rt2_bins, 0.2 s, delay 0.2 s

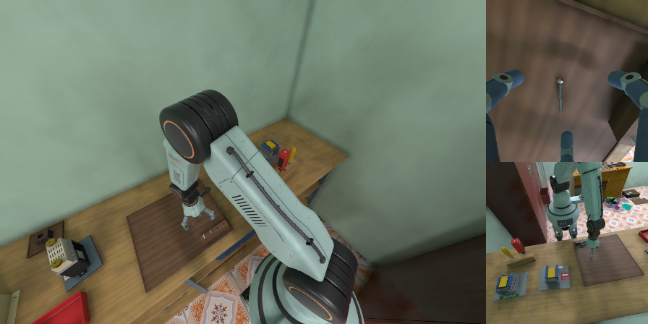R 420 144 42, 0 0 -100, -98 19 0, 111, tips 0 -65 146, 54 31 147, -54 31 146. Base. Camera 34 164 768, 55 -39 -73, -58 -82 0

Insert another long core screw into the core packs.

0 129 128 128 129 129 146 111 128 132 128 124 125 127 133 125 126 128 128 128
